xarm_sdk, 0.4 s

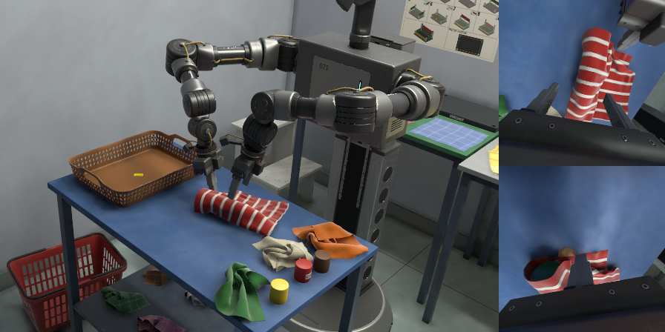R 488 -185 35, -6 22 -97, -96 -29 0, 0. L 531 -35 123, 7 -23 -97, -96 -29 0, 84. Base. Camera 1591 918 947, -67 -58 -47, -68 73 7
right.set_servo_cartesian([487.5, -185.4, 34.8, -179.8, 13.4, -73.0])
right.set_gripper_position(0)
left.set_servo_cartesian([531.3, -34.6, 123.3, -179.8, -14.0, -73.4])
left.set_gripper_position(651)
base.move(0.0, 0.0, 0.0)

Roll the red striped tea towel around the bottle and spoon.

right.set_servo_cartesian([513.0, -184.1, 33.7, -179.7, 14.2, -73.0])
left.set_servo_cartesian([531.2, -34.1, 123.3, -179.8, -14.0, -73.4])
